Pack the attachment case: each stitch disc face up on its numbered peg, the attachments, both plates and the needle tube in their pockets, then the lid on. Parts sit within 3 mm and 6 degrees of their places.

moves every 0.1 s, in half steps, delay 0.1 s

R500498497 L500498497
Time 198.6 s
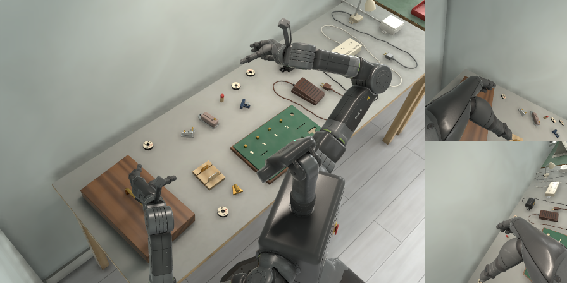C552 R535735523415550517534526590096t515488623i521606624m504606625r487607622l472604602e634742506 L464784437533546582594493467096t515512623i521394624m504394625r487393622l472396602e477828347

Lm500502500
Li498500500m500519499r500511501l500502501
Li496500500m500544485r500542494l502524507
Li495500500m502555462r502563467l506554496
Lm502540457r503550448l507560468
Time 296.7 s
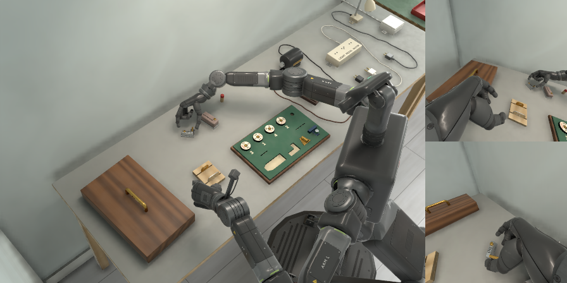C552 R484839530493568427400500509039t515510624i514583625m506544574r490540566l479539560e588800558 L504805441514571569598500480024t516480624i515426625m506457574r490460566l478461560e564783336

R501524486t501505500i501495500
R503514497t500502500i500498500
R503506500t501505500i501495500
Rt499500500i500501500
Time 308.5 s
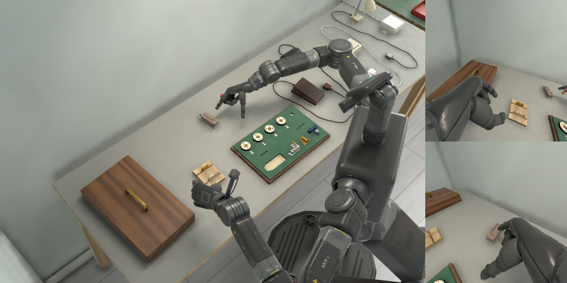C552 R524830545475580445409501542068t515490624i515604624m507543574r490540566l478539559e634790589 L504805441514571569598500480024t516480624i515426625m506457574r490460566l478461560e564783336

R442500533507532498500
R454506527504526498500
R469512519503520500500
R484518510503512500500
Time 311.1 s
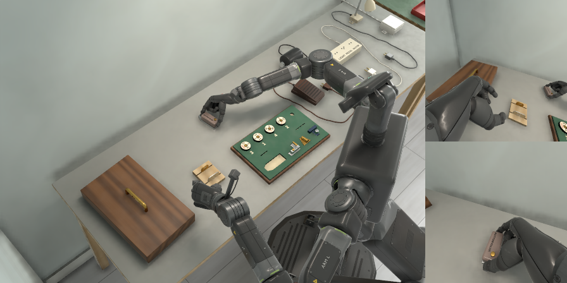C552 R506844545464582455422500563048t515504626i515589627m507544569r490540561l479540555e616797581 L505805441514571569598500480024t516480624i515426625m506457574r490460566l478461560e564783336

Rm500500497l500500498
Rm500500497r500501497l500500498
hold
Rt500519500i500483500m500501498l500501498
hold
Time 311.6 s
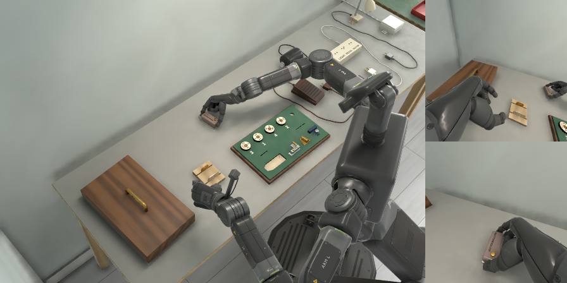C552 R506844545464582455422500563047t515504626i516589627m507544565r490541558l479540553e616797581 L505805441514571569598500480024t516480624i515426625m506457574r490460566l478461560e564783336

Rr499501499l500501499
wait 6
R503482500
R506462499500498500500
R514438493502492501500
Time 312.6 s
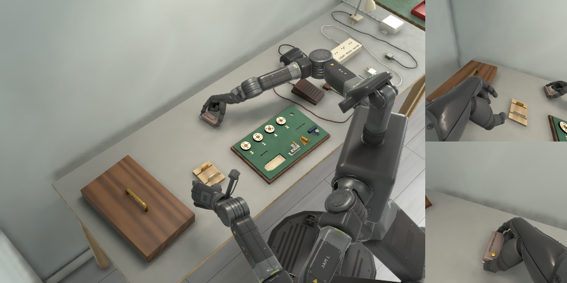C552 R507842545464582455422501563047t514504626i514589627m507545563r490542556l478541551e616797581 L504805441514571569598500480024t516480624i515426625m506457574r490460566l478461560e564783336

R527432483500484500500
R544444469500474500500
R557464456500464500500e532474518
R563484451500460500500e534480518
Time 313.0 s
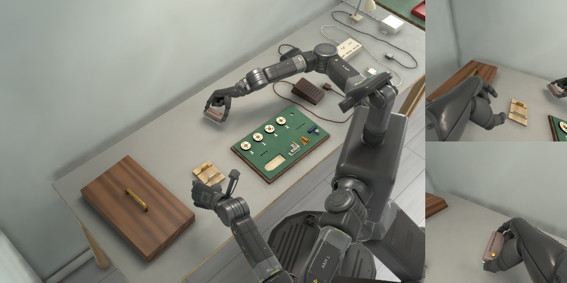C552 R513831540471582451414500552047t514504626i514589627m507545563r490542556l478541551e620792584 L505805441514571569598500480024t516480624i515426625m506457574r490460566l478461560e564783336

R564492454500458500500
R565498452498458499500
R565496449497458500500
R565498449498458499500
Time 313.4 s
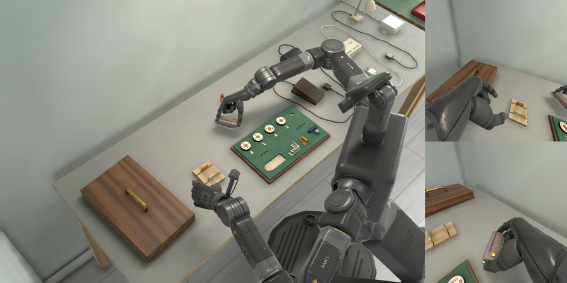C552 R526830530486582445403500525047t514504626i514589627m507545563r490542556l478541551e626789587 L505805441514571569598500480024t516480624i515426625m506457574r490460566l478461560e564783336

R563496451500458500500
R565498449500458500500
R563498448500460500500e509500502
R563498448498458499500t502518499r500501500e504500501
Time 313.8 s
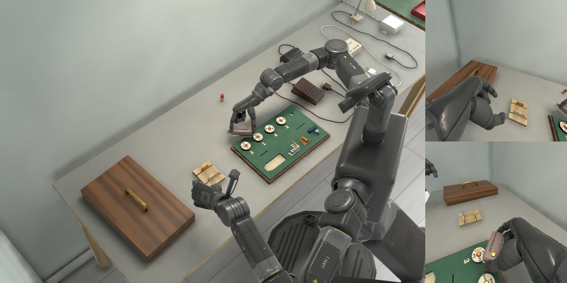C552 R539830519502582443400500496047t514504626i514589627m507545563r490542556l478541551e630790588 L505805441514571569598500480024t516480624i515426625m506457574r490460566l478461560e564783336

R565496449498458499500
R565498449500458500500
R563498448500460500500t502520499i501482499
R564498447500458500500
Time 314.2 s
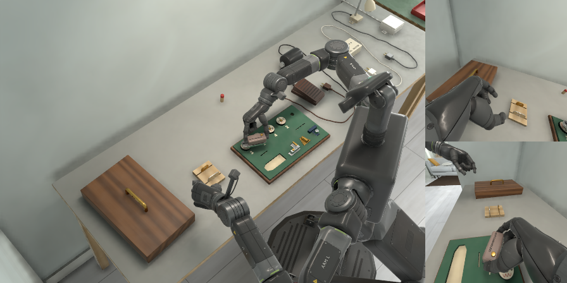C552 R552830509519582446405500468047t514504625i514589627m507545563r490543556l478541551e631790588 L504805441514571569598500480024t516480624i515426625m506457574r490460566l478461560e564783336

R563496448500460500500
R561498451498462499500
R554500456498466499500e481504495
R543510466500472500500
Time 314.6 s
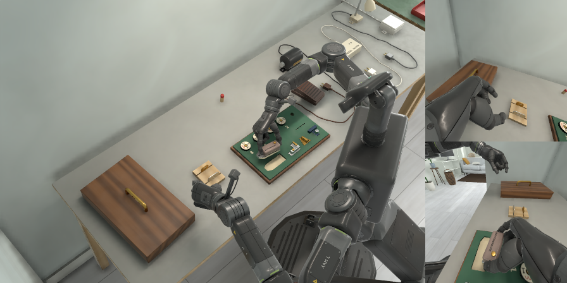C552 R564830500531582452416501446047t515505625i514589626m507545563r490543556l478541551e628793587 L505805441514571569598500480024t516480624i515426625m506457574r490460566l478461560e564783336

R534520474500478500500
R520526485
R509522495
R502512501
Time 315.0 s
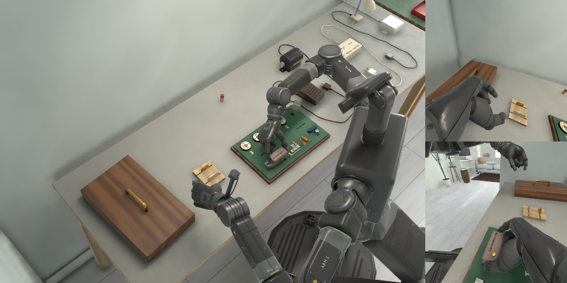C552 R571835494539582458425501433047t515505625i514589626m507545563r490543556l478541551e625795586 L504805441514571569598500480024t516480624i515426625m506457574r490460566l478461560e564783336

hold
hold
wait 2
R501502498502498501500
R503506497503498500500
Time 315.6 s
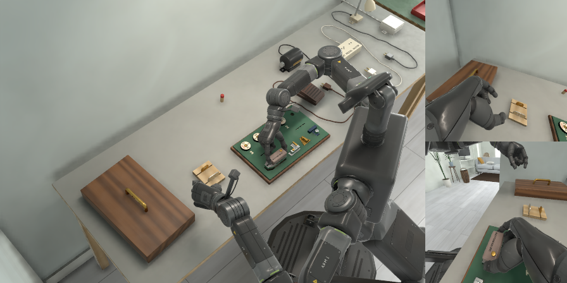C552 R571836494539582457425501434047t515505625i514589626m507545563r490543556l478541551e626796586 L505805441514571569598500480024t516480624i515426625m506457574r490460566l478461560e564783336

R503508497t500519499i502481500
R503506500
R502504501
R502504501
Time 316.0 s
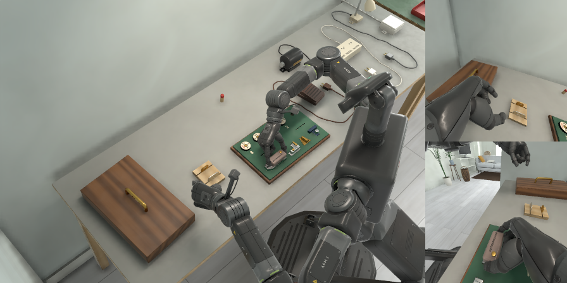C552 R571838493539582459426502433047t514505625i515589626m507545563r490543556l478541551e625796585 L504805441514571569598500480024t516480624i515426625m506457574r490460566l478461560e564783336

R502504501
R503504500
R502502501
hold
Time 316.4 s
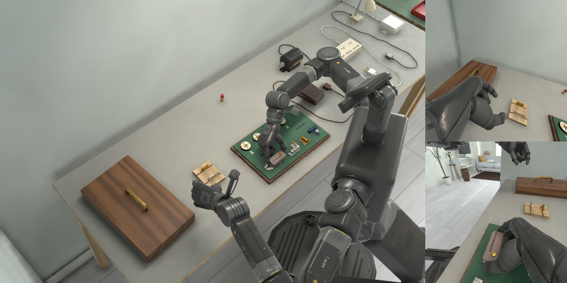C552 R571839493539582459426502433047t514505625i515589626m507545563r490543556l478541551e625797585 L504805441514571569598500480024t516480624i515426625m506457574r490460566l478461560e564783336

hold
hold
R502500501
R503502500t502515500i501486500
R503504500t500505500i500495500
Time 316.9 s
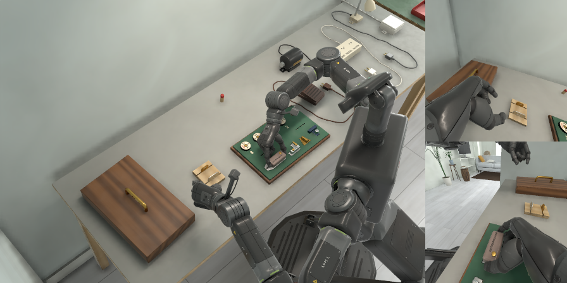C552 R571840493539582459426502433047t514505625i515589626m507545563r490543556l478541551e625797585 L505805441514571569598500480024t516480624i515426625m506457574r490460566l478461560e564783336

Rt500499500i500501500
Rt500499500i500501500
Rt500498500i500502500
Rt500498500i500502500
Rt500494500i500505500m500500502r500499501l500499501
Rt501494500i500506500m500499506r500498504l501498503
